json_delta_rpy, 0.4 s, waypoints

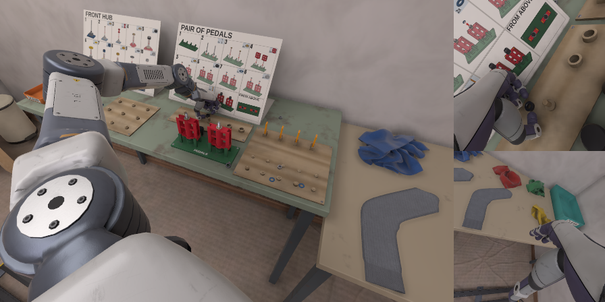R 426 -440 254, 0 0 -100, 100 0 0, 96, tips 15 -12 123, 21 106 124, 4 106 125, -13 107 122, -28 104 102. L 533 635 -4, 0 0 -100, -99 11 0, 15, tips 17 -26 106, 17 -68 108, 7 -43 74, -10 -40 66, -22 -39 60. Base. Head 47 46. Camera 105 59 535, 47 51 -72, 74 -68 0

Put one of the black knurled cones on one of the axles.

{"right": {"position": {"x": -0.2, "y": 0.0, "z": 0.0}, "thumb": {"thumb_x": -0.1, "thumb_y": 0.0, "thumb_z": 0.0}}, "left": {"position": {"x": -0.1, "y": -0.1, "z": -1.6}, "rotation": {"roll": 0.1, "pitch": 0.0, "yaw": 0.0}, "grip": 0.08, "thumb": {"thumb_x": 0.0, "thumb_y": -5.0, "thumb_z": 0.0}, "index": {"index_x": 0.0, "index_y": 5.1, "index_z": -0.2}, "middle": {"middle_x": 0.0, "middle_y": 0.0, "middle_z": -0.8}, "ring": {"ring_x": 0.0, "ring_y": -0.1, "ring_z": -0.5}, "little": {"little_x": 0.2, "little_y": 0.0, "little_z": 0.0}}}
